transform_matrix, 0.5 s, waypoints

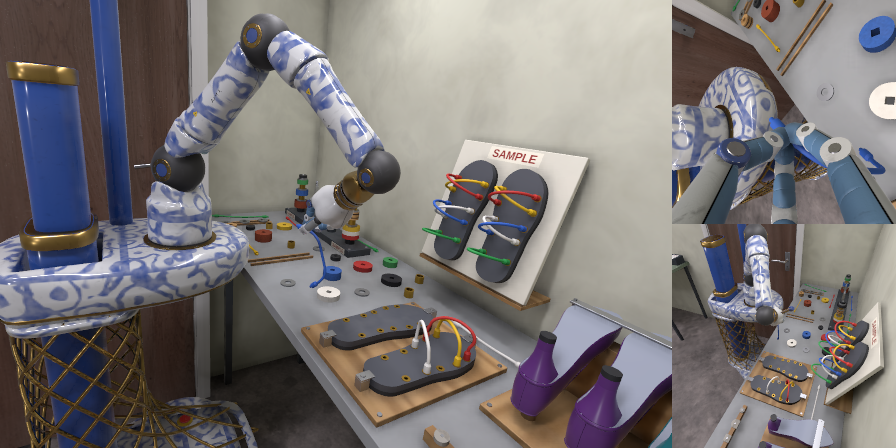R 299 -187 199, -11 78 -62, 9 -61 -79, 0, tips 0 -1 146, 7 4 149, -7 5 149. Base. Camera -61 -895 451, 50 82 -29, 86 -49 9
matrix: 0.989 0.089 -0.114 0.299 0.145 -0.610 0.779 -0.187 0.000 -0.787 -0.617 0.199; gripper: 0.000; thumb: 0.000 -0.001 0.146; index: 0.007 0.004 0.149; middle: -0.007 0.005 0.149
base: 0.000 0.000 0.000

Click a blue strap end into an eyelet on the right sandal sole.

matrix: 0.989 0.090 -0.114 0.299 0.145 -0.610 0.779 -0.187 0.000 -0.787 -0.617 0.199; gripper: 0.064; thumb: 0.000 0.034 0.116; index: -0.038 -0.022 0.096; middle: 0.037 -0.021 0.098
base: -0.001 -0.096 0.000
